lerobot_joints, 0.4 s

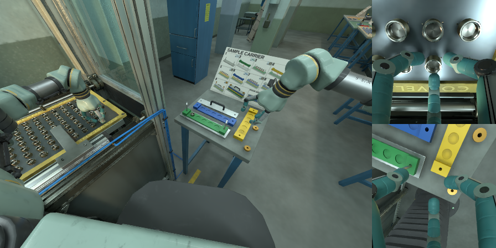R joints 97 49 -88 105 -117 97 -25, 531 -220 160, 20 18 -96, -60 -76 -27, 48, tips 0 -47 147, 21 12 147, -21 12 147. L joints 90 63 -97 68 -119 101 -26, 513 543 54, 0 0 -100, 100 2 0, 31, tips 0 24 147, 21 -12 147, -21 -12 147. Torso joints 398. Base. Head 8 47. Camera 105 12 532, 67 9 -73, 14 -99 0
{"right_j1.pos": 97.2, "right_j2.pos": 49.4, "right_j3.pos": -87.8, "right_j4.pos": 104.6, "right_j5.pos": -116.7, "right_j6.pos": 97.0, "right_j7.pos": -25.1, "right_grip.pos": 34, "right_thumb_x.pos": 0.0, "right_thumb_y.pos": -47.1, "right_thumb_z.pos": 147.0, "right_index_x.pos": 21.5, "right_index_y.pos": 12.5, "right_index_z.pos": 146.5, "right_middle_x.pos": -21.5, "right_middle_y.pos": 12.2, "right_middle_z.pos": 146.8, "left_j1.pos": 90.3, "left_j2.pos": 63.5, "left_j3.pos": -96.7, "left_j4.pos": 67.5, "left_j5.pos": -119.0, "left_j6.pos": 101.2, "left_j7.pos": -26.0, "left_grip.pos": 22, "left_thumb_x.pos": 0.0, "left_thumb_y.pos": 23.6, "left_thumb_z.pos": 147.0, "left_index_x.pos": 20.7, "left_index_y.pos": -11.9, "left_index_z.pos": 146.7, "left_middle_x.pos": -20.7, "left_middle_y.pos": -11.6, "left_middle_z.pos": 146.6, "t1.pos": 398.1, "forward.pos": 0.0, "left.pos": 0.0, "turn_left.pos": 0.0, "pan.pos": 8.0, "tilt.pos": 47.0}

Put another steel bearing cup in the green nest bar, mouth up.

{"right_j1.pos": 97.2, "right_j2.pos": 49.4, "right_j3.pos": -87.8, "right_j4.pos": 104.7, "right_j5.pos": -116.7, "right_j6.pos": 97.0, "right_j7.pos": -25.1, "right_grip.pos": 34, "right_thumb_x.pos": 0.0, "right_thumb_y.pos": -47.1, "right_thumb_z.pos": 147.0, "right_index_x.pos": 21.6, "right_index_y.pos": 12.2, "right_index_z.pos": 145.9, "right_middle_x.pos": -21.8, "right_middle_y.pos": 13.0, "right_middle_z.pos": 146.7, "left_j1.pos": 90.1, "left_j2.pos": 63.4, "left_j3.pos": -96.6, "left_j4.pos": 67.5, "left_j5.pos": -118.9, "left_j6.pos": 100.9, "left_j7.pos": -25.8, "left_grip.pos": 15, "left_thumb_x.pos": 0.0, "left_thumb_y.pos": 17.6, "left_thumb_z.pos": 147.0, "left_index_x.pos": 15.7, "left_index_y.pos": -8.9, "left_index_z.pos": 146.7, "left_middle_x.pos": -15.7, "left_middle_y.pos": -9.6, "left_middle_z.pos": 146.6, "t1.pos": 398.1, "forward.pos": 0.0, "left.pos": 0.0, "turn_left.pos": 0.0, "pan.pos": 7.9, "tilt.pos": 47.0}
